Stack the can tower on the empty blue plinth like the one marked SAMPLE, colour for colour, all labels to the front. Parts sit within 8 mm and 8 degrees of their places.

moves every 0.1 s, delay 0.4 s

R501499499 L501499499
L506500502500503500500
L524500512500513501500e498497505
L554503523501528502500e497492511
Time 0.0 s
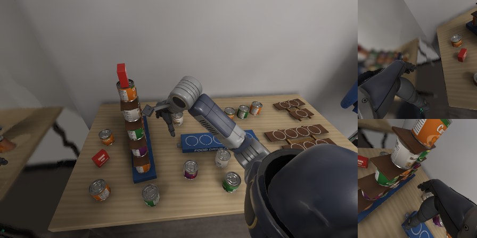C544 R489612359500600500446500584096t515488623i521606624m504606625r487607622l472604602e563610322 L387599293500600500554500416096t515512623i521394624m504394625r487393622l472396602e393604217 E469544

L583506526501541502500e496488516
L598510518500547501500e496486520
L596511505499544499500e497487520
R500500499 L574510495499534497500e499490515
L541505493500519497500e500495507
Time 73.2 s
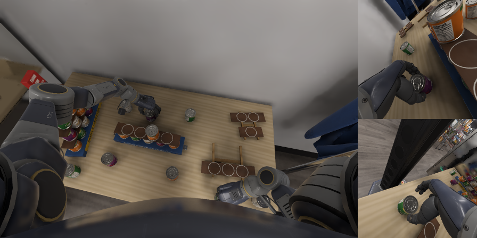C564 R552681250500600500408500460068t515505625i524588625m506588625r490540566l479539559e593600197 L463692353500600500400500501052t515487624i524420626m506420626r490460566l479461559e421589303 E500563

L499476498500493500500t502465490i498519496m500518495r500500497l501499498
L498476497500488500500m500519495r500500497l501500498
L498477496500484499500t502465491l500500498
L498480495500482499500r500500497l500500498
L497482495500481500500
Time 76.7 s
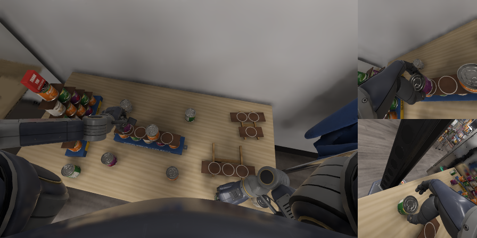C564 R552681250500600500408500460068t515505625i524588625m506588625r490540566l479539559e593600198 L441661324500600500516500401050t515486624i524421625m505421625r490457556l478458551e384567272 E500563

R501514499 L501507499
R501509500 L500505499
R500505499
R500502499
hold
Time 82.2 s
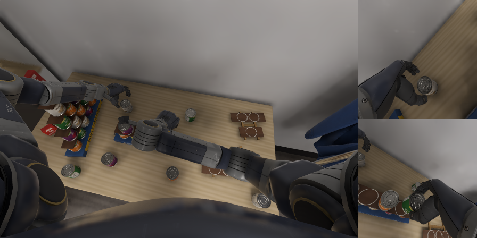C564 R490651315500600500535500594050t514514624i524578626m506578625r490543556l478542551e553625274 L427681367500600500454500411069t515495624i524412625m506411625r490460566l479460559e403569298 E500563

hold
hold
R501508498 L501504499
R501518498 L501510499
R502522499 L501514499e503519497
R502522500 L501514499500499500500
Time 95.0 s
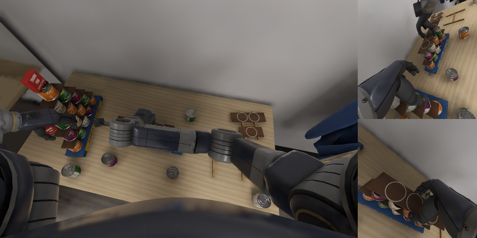C564 R466656319500600500518500598053t515511625i523579626m506579625r490543556l478542551e539616287 L396640304500600500423500436068t515495624i523412625m506412625r490459566l478461560e383561219 E500563

R503509500500501500500
R503511500
R502510500
R501508499
R501506499t502521497m499491498
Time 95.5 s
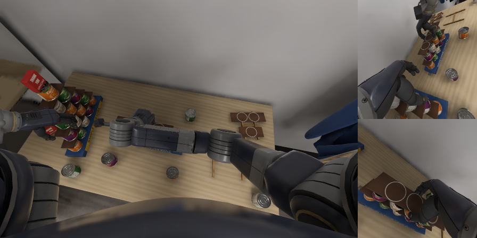C564 R466658319500600500518500598053t515511625i523579626m506579625r490543556l478542551e539617286 L395640304500600500423500436068t515495624i523412625m506412625r490459566l478461560e383561219 E500563

hold
hold
hold
R501501499t500510499i500495499m500495499 L505506497
R501503499t499500500i500499500m501500500 L510514494
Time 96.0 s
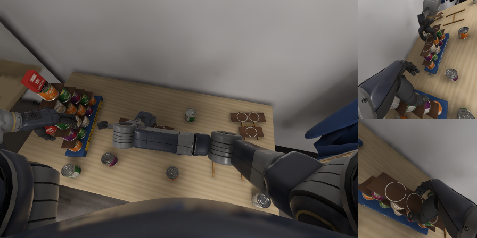C564 R466663320500600500519500598053t516511625i523579626m506579625r490543556l478542551e540618285 L395640304500600500423500436068t515495624i523412625m506412625r490459566l478461560e383561219 E500563

Rt500498500i500501500m500502500 L515523491501499500500e502510497
R501501499t500498500i500503500m500503500 L520531488501498500500
Rt500497500i500504500m500504500 L524537486500497500500e504516495
R501498499t500494500i500508500m500507500r500499502l500499501 L525540486500497500500e502512500
R501491499t500496500r500500504l501498505 L526541485500497500500e502514503
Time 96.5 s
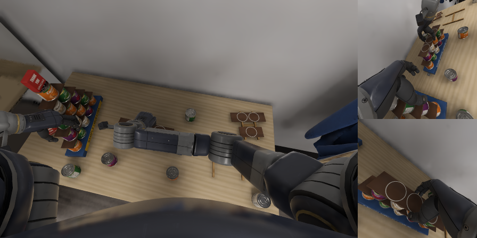C564 R466664320500600500519500598055t516510624i523580626m506580625r490543556l478542551e540618285 L398644303500600500424500435068t515495624i523412625m506412625r490459566l478461560e383563218 E500563

R503484501500499500500i500504500r500499504l500499503 L526541485500497501500e502515503
R511479506500496500500t499500500r500497504l501498506 L524538486500497501500e503518503
R521480511500491500500r500497504 L522534487500498500500e504519503
R526488514500486500500r500499504 L517526490e504516502
R528496515500483500500t500501500r500501503l500500502e536507495 L512518493e503511502
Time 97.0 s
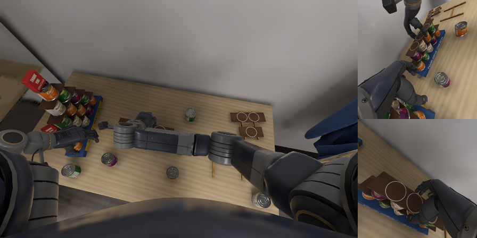C564 R466662320500600500519500598068t516504625i523588626m506587625r490543559l478540554e540617286 L411666296500600500427500431068t515495624i523412625m506412625r490459566l478461560e385572218 E500563

R528501516501482500500r500500502 L506509496
R527503516501482500500r500500502
R526505515500482500500
R526506515500482500500
R527507515500482500500
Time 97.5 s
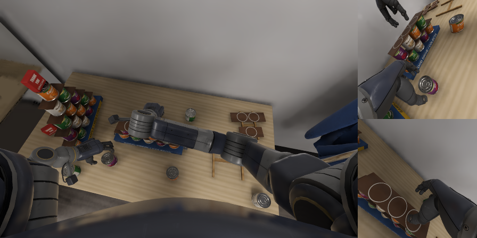C564 R478655327500600500496500600068t515505624i523588626m506588625r490541564l478539559e557621284 L420681291500600500429500430068t515495624i523412625m506412625r490459566l478461560e386579219 E500563

R527507515500482500500e523502488 L501499499
R527508515500482500500e522499492
R527509516500482500500
R526509516501482500500
R526510515501482500500
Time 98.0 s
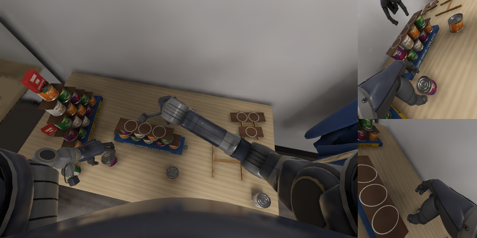C564 R491659336500600500463500593068t515505624i523588626m506588625r490540566l478539559e571624275 L420681291500600500429500430068t515495624i523412625m506412625r490459566l478461560e386579219 E500563

R525512514500482500500
R525513514500482500500
R524515513500482500500
R522517512500482500500
R520521512500483500500
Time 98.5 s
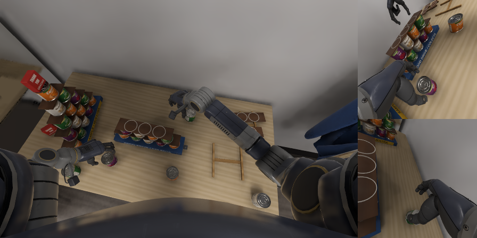C564 R505664346500600500434500575068t515505624i523588626m506588625r490540566l478539559e582621275 L420681291500600500429500430068t515495624i523412625m506412625r490459566l478461560e386579219 E500563

R518524510500486500500
R512523506501491500500
R506519502501495500500
R502511499500498500500
hold
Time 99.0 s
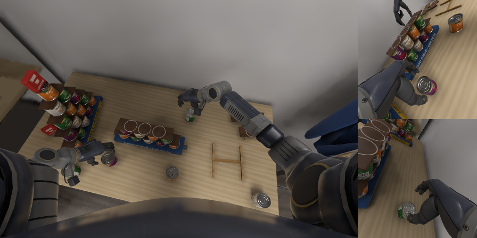C564 R516674353500600500413500550068t515505624i523588626m506588625r490540566l478539559e587615282 L420681291500600500429500430068t515495624i523412625m506412625r490459566l478461560e386579219 E500563

hold
hold
hold
L501507500
L501515500
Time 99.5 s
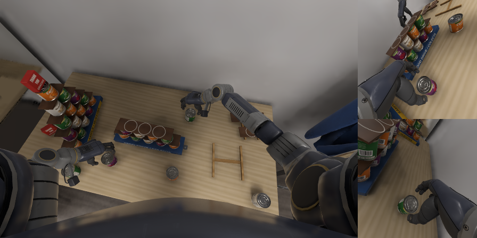C564 R519681355500600500410500544068t515505624i523588626m506588625r490540566l478539559e586616283 L420681291500600500429500430068t515495624i523412625m506412625r490459566l478461560e386579219 E500563

L501518499
L500517499e505514502
L500514499e504511503
L501509499e503507502
L501504499e501503501
hold
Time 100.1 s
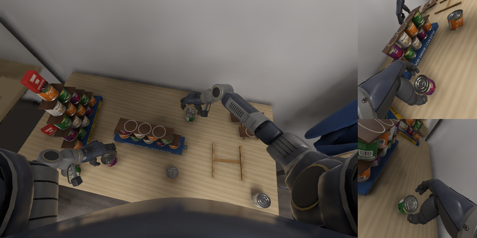C564 R519681354500600500410500544068t515505624i523588626m506588625r490540566l478539559e586616282 L420688291500600500429500430068t515495624i523412625m506412625r490459566l478461560e388585219 E500563

hold
hold
L501501499t500491500i500508500m500508500
Lt500488500i500512500m500512500
Lt500488500i500512500m500512500
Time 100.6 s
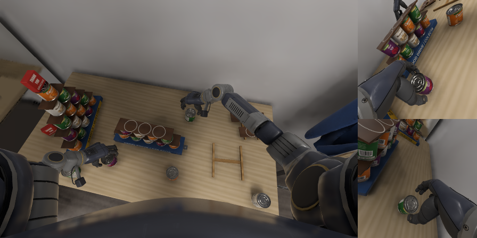C564 R519681354500600500410500544068t515505624i523588626m506588625r490540566l478539559e586616282 L420691291500600500429500430068t515495624i523412625m506412625r490459566l478461560e389587220 E500563

L500500500t500494500i500512500m500512500
Lt500489499i500504500m500504499r500500499l501499499
L500498499t502474495i499509498m500508497r500500497l501500497
L501490499t503462491i498513497m500512495
L503480499t503465491i498515497m500514495r500500497l501500497
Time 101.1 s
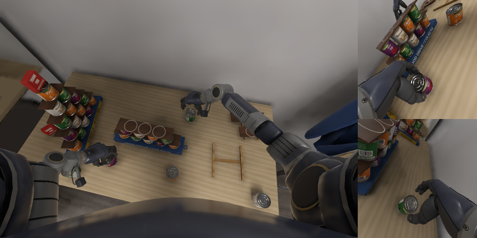C564 R519681354500600500410500544068t515505624i523588626m506588625r490540566l478539559e586616282 L420692291500600500429500430052t515489625i524422626m506422626r490459566l478461560e389588220 E500563

L510468498501504500500t503464491i498519497m500519495r500500497l501499497e488473504
L519459497501508500500t503465491i498520496
L531458496500511500500r500500497l500500498
L540462496500513500500i498519496r500499497l500500498
L545466498500514500500e486466545
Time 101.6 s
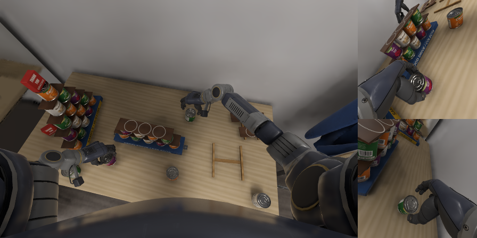C564 R519681354500600500410500544068t515505624i523588626m506588625r490540566l478539559e586616282 L421684291500600500427500431050t515486624i524421625m506421625r490459562l479461556e386581220 E500563

L547469500500514500500e490468559
Re502498502 L547471506500514500500r500499498l500499498e496476561
L548471512500514500500e502490552
L546471518500511500500e504506537
L543473522500506500500r499499499l500499499e507512535
